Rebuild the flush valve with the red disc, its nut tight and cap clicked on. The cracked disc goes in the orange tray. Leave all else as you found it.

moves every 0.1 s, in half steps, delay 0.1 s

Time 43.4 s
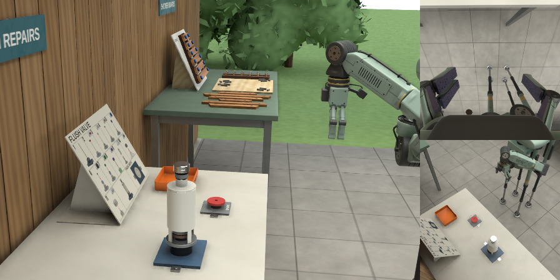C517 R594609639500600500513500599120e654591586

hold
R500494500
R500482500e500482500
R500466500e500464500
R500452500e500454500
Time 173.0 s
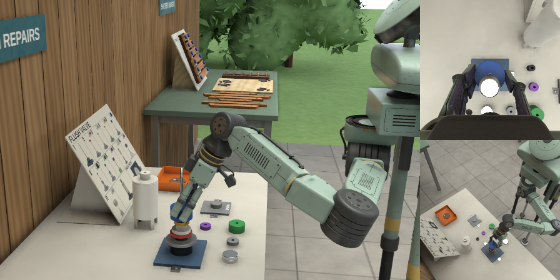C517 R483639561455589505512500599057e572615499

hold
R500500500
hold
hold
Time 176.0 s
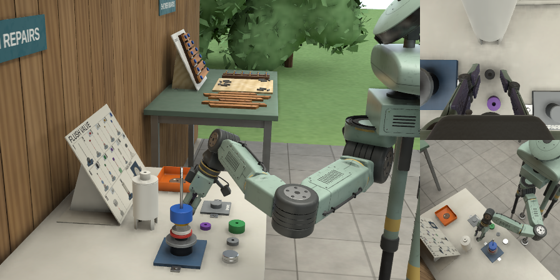C517 R482662599455589505512500599042e546619515

R500512500
hold
hold
R500500500
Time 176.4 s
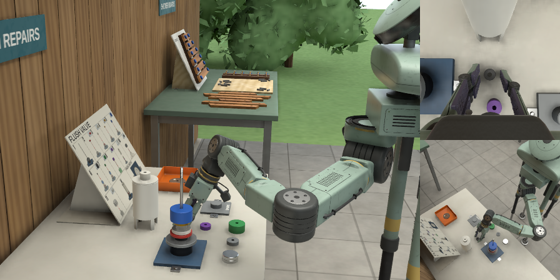C517 R482665599455589505512500599042e546621515

hold
hold
hold
hold
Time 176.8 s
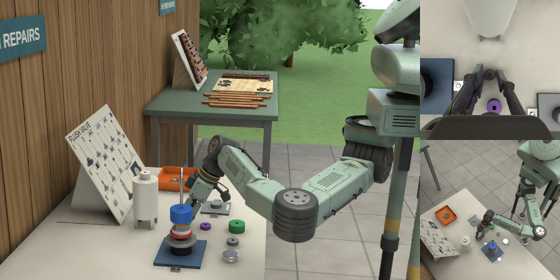C517 R482665599455589505512500599023e546621515

hold
hold
hold
R500480500
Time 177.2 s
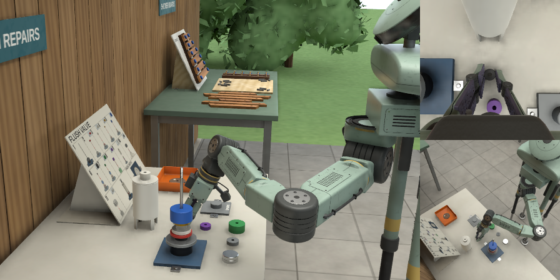C517 R482665599455589505512500599022e546621515

R500456500e496474500
R502432498e498462496
R501414494e498454498
R501406490
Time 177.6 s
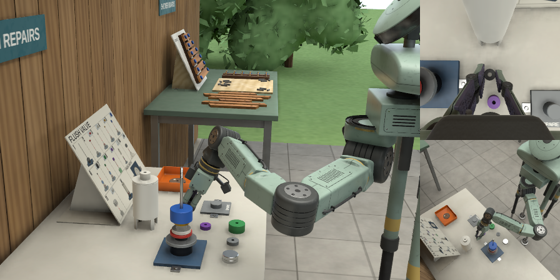C517 R482656599455589505512500599022e546616515

R499404488e502452498
R500404482e506450497
R501404474e511452495
R500406468e515458492
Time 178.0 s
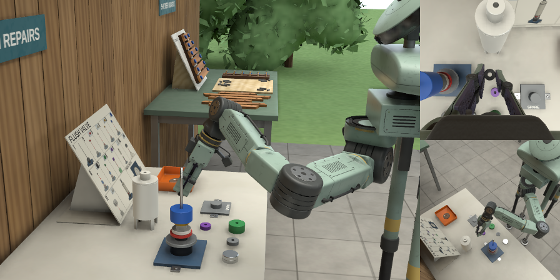C517 R482635596455589505512500599022e546605514

R500408462e519462490
R501414454e525462487
R502420445e528468485
R503426433e536472480
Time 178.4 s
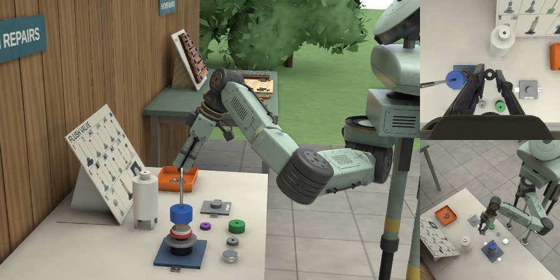C517 R482615588455589505512500599022e551596512

R504436425e555458474
R503450417e561466471
R505466417e549492474
R503492435e534514478
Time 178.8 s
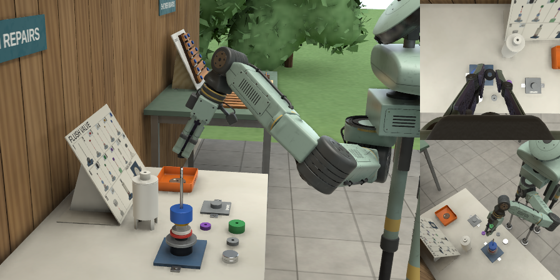C517 R483600572455589505512500599022e561589507

R501512456e524518483
R500522478
R499520492
R500512500
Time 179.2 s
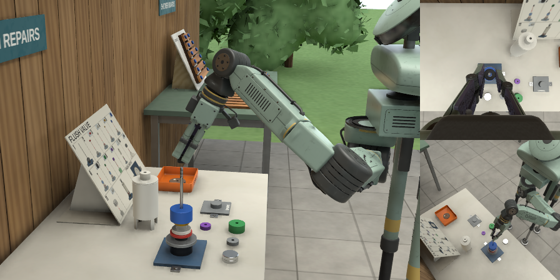C517 R484601561455589505512500599022e567592503

hold
hold
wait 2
R500502500
R500506500
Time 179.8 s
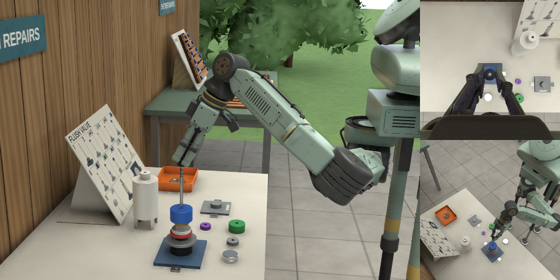C517 R484603561455589505512500599022e567593503

R500510500
R500512500
R500510500
R500510500
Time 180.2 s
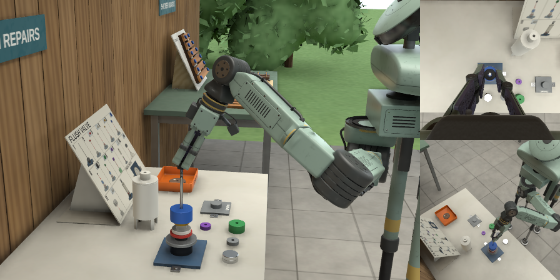C517 R484605561455589505512500599022e567595503

R500512500
R500512500
R500512500
R500512500
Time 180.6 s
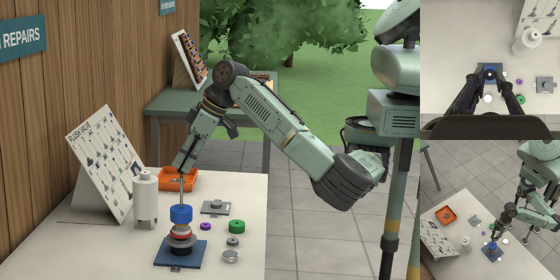C517 R483607561455589505512500599022e567596502

R500512500
R500510500
R500510500
R500510500
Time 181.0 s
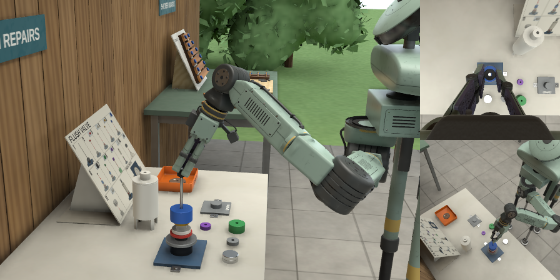C517 R484610561455589505512500599022e567598502

R500510498
R500508498
R500504500
hold
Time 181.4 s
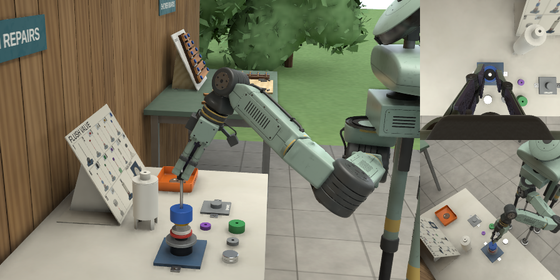C517 R483612561455589505512500599022e568599502

hold
R500518500e508506495
R500540500e509518493
R500558500e511532491
R500566500e511540491
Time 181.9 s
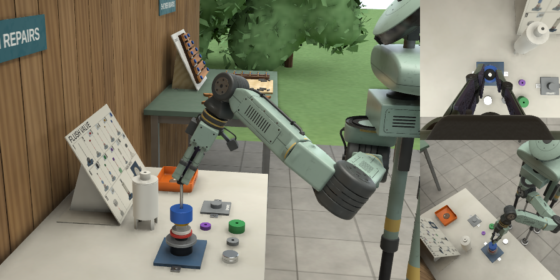C517 R483616561455589505512500599022e569601501

R500560500e513538490
R502548500
R500532500
R500522500500500500520
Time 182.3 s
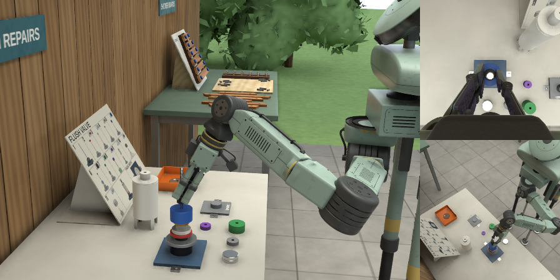C517 R484629561455589505511500599022e571609499

R500512500
hold
R500500500
hold
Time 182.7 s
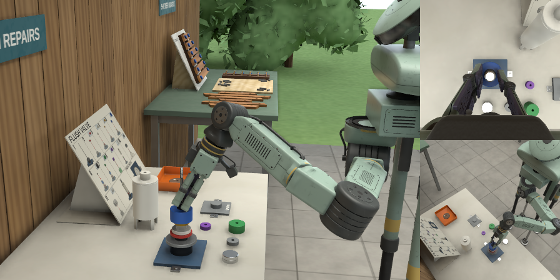C517 R483632561455589505511500599034e571611499

hold
hold
hold
R522490502500500496500
R547482505499500492524
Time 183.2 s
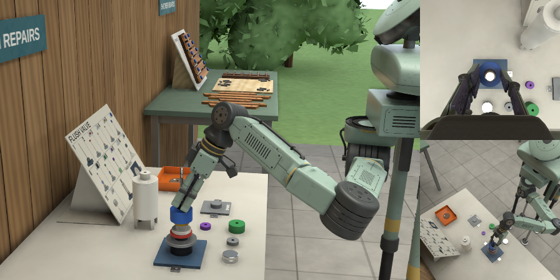C517 R484632561455589505511500599042e571611499

R572484518498500486500e515478494
R588498534498500482500e510472499
R588518553497500476500e491476505
R576538566497500474500e469480513
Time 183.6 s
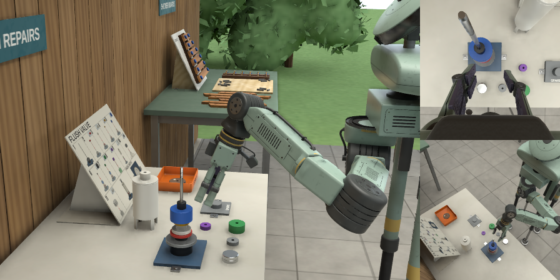C517 R500630567465594504511501599062e574606498

R563552576497500472500
R555562576499500472500
R545568576499500472500
R541572576497500474500
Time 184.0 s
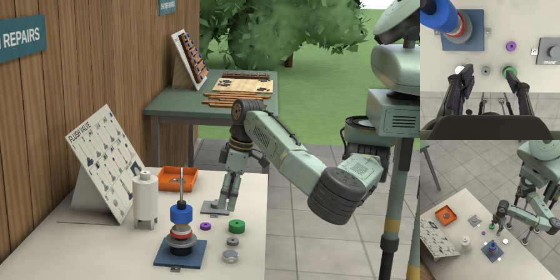C517 R514642583484599502511500599066e565604503

R529566565498500480500e440508537
R522562552498500484500
R512546533501500490500
R506530517501500494500
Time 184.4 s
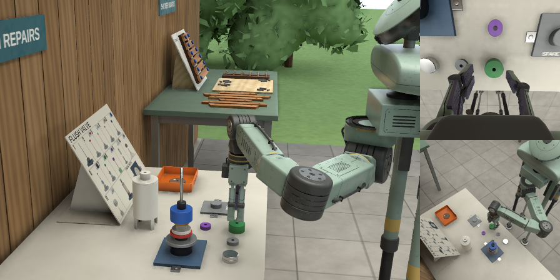C517 R520656596498600499511501599066e551606511

R503516508
hold
hold
hold
R500512500
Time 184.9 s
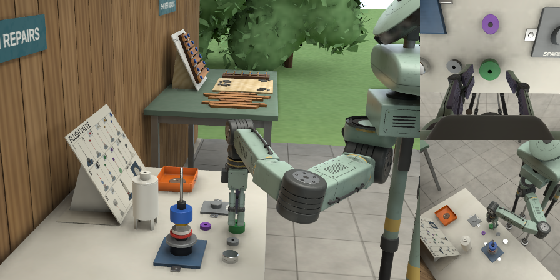C517 R520659597500600500511500599066e549609512

R502524500
R500526500
R500524500
R500518500
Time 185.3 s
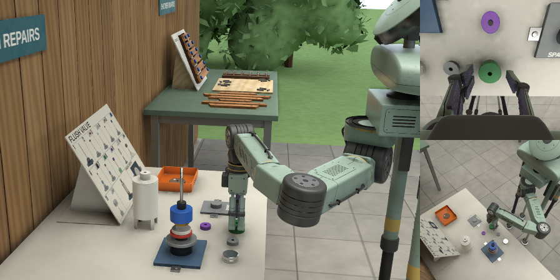C517 R520663597500600500511500599066e549611512

R500512500500502500470
R500508500
hold
hold
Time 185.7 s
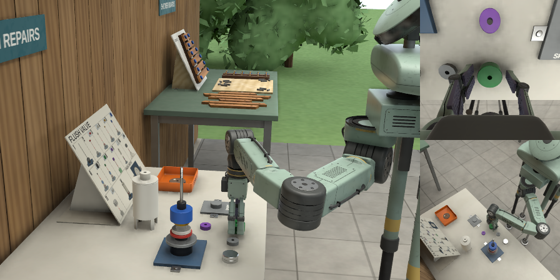C517 R520666597500600500512500599063e549613512

hold
hold
hold
hold
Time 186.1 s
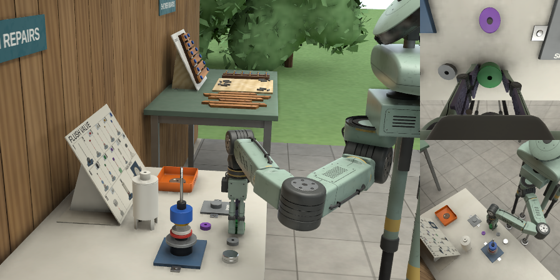C517 R520666597500600500512500599046e549613512

R500478500
R498452498
R493424495e500460500
R489406491e504442500
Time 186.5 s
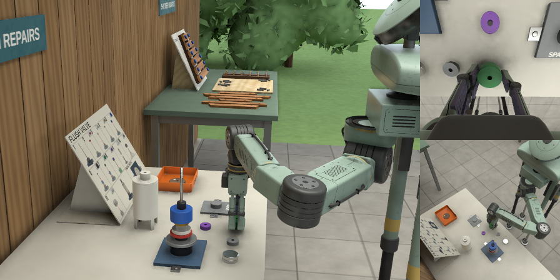C517 R520661597500600500512500599046e549611512

R484398484e516414498
R477400478e522410500
R471402471e530410501
R464406466e528426503
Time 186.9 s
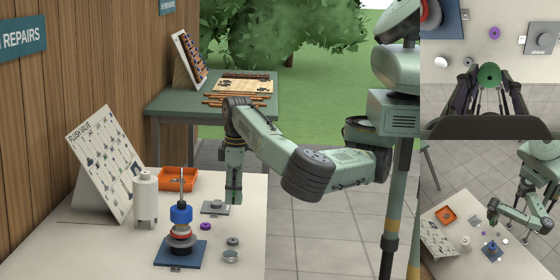C517 R517640594500600500512500599046e552594512

R457410460e519452504
R451416457e507470507
R446422452e503476508
R442426446e501476510
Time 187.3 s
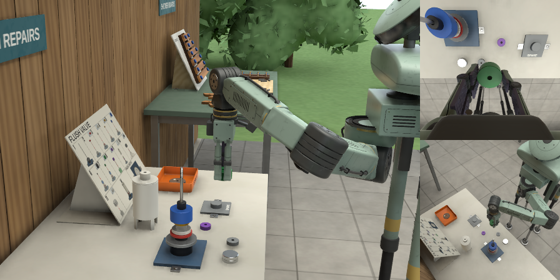C517 R508620586500600500512500599046e556582513

R439434442
R435438439
R430450435
R430466435
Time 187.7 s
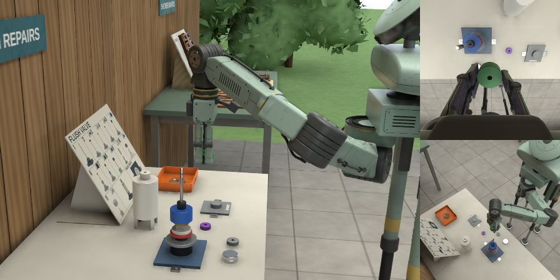C517 R495604573501600501512499599046e555578516

R444492450e489496511
R462514466
R480524482e502504496
R493526493e507500493
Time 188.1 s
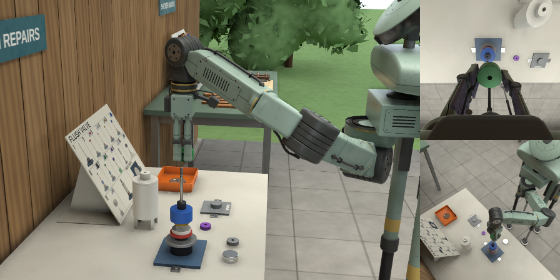C517 R483601562501600500512499599046e552577518

hold
hold
R500500500
R500502500
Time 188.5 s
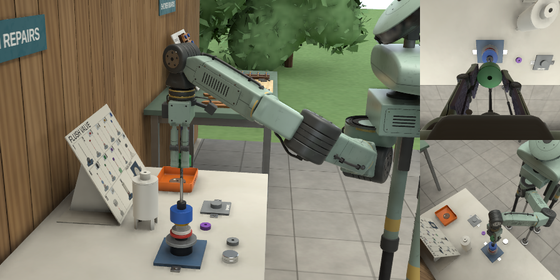C517 R482604561500600500512500599046e553577517

hold
hold
R500502500
R500506500
R500510500
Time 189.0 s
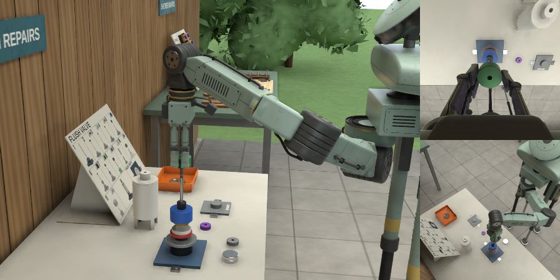C517 R482604561500600500512500599046e553577517

R500510500
R500510500
R500510500
R500510500
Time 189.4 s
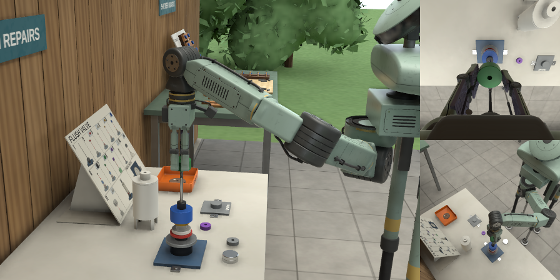C517 R482607561500600500512500599046e553578517

R500510500
R500510500
R500510500
R500510500
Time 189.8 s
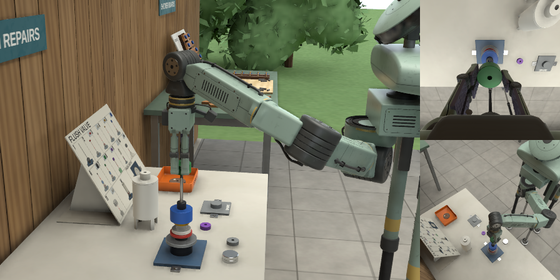C517 R482609562500600500512500599046e553580516

R500510500
R500510500
R500510500
R500510500
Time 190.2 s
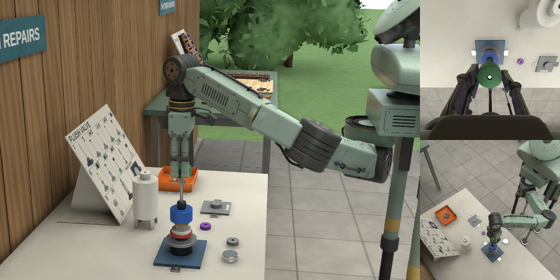C517 R482611561500600500512500599046e553581515

R500510500
R500510500
hold
hold
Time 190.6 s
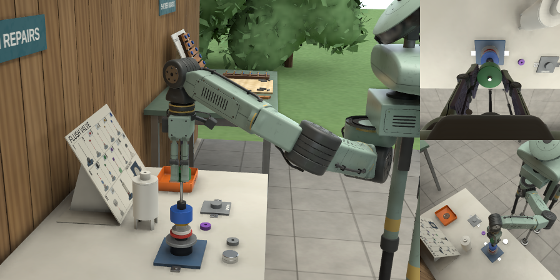C517 R482613561500600500512500599046e553582515

hold
R500522500e506504495
R500546500e507516489
R500558500e504528485
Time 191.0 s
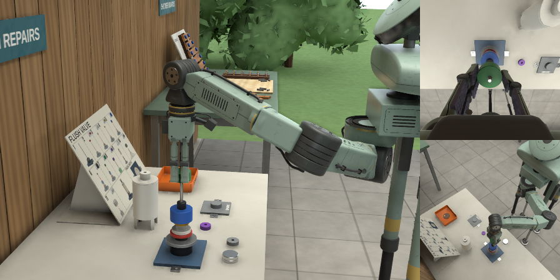C517 R482615561500600500512500599046e554583514

R500558500e501530488
R500544500e505522489
R500530500500500500520
R500514500
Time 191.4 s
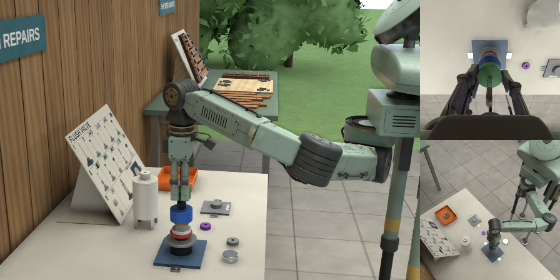C517 R482627562500600500512500599046e554588512

R500506500
hold
hold
hold
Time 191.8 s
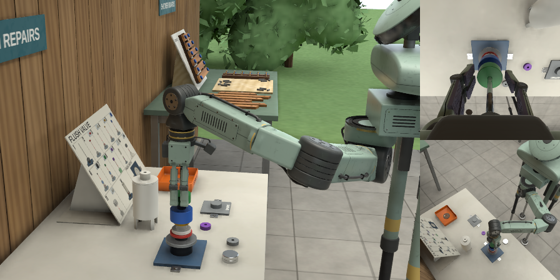C517 R482629561500600500512500599066e554589512

hold
hold
R510478501e512474501
R522454500500500500484e526448501
R539432504e532444500
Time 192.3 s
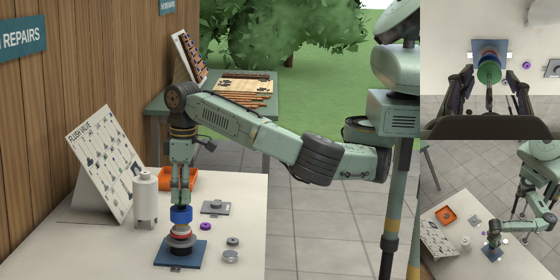C517 R483626562500600500512500599066e555587512

R550424513e532454498
R553440528e524464501
R549472545
R539516560
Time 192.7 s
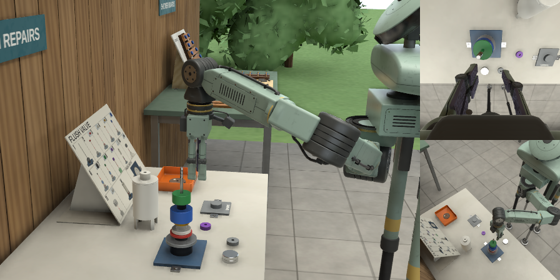C517 R494613566500600500512500599050e562577512

R526554570
R514576569e473518509
R507584566e467520512
R503590562e463528512
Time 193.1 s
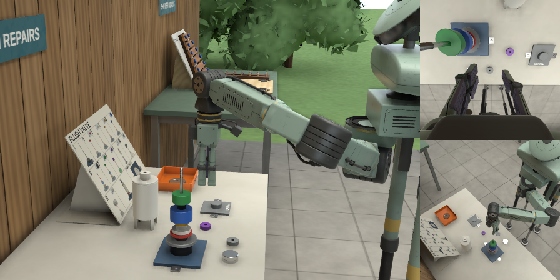C517 R499625580500600499512501599050e558578513

R500596558e459534515
R496596555e460534517
R496594551
R495584543
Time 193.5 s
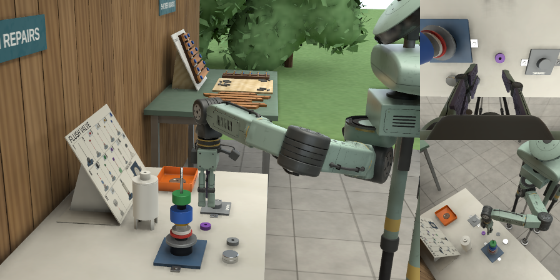C517 R499646593501600499512500599050e549585517

R494574533
R496554523
R497536512
R500518504e498500502
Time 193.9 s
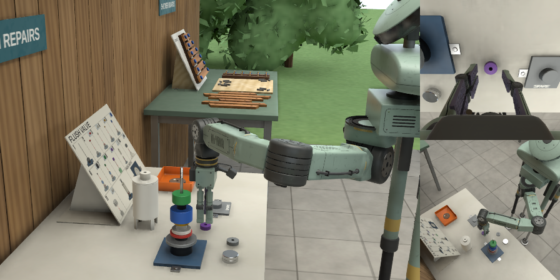C517 R498660600501600500512500599050e542593521

R500504502e502494500
hold
hold
R500512498
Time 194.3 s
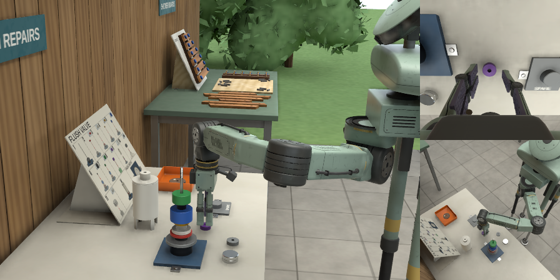C517 R498662600500600500512500599050e541593521

R500522500
R498524500
R498518500500500500470
R500510500
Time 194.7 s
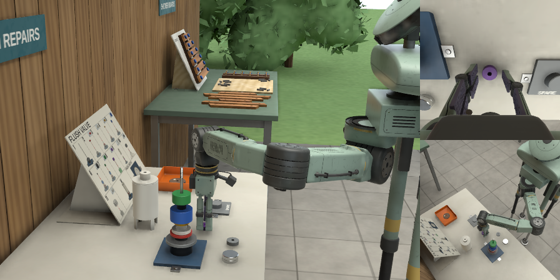C517 R498666600500600500512500599050e541595521

hold
hold
hold
hold
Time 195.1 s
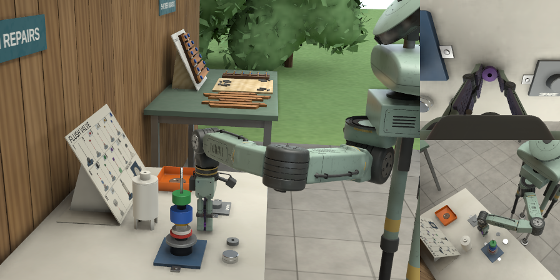C517 R498666600500600500512500599030e541596521

hold
hold
R500480500
R500456498
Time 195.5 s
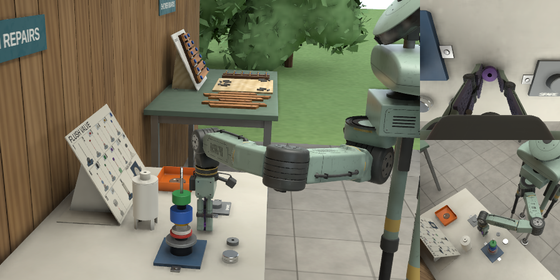C517 R498666600500600500512500599030e541596521

R497430494e512464499
R497414492e514454500
R494404485e516456500
R490402479e520458498
